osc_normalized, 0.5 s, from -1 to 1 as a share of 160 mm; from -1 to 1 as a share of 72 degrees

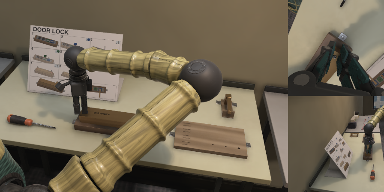R 601 -64 87, 0 1 -100, 90 43 0, 16. Base. Camera -261 -536 910, 76 19 -62, 28 -96 5

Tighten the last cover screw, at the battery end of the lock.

[-0.035, -0.056, -0.002, -0.005, 0.006, 0.773, 0.72, 0.000, 0.000, 0.000]
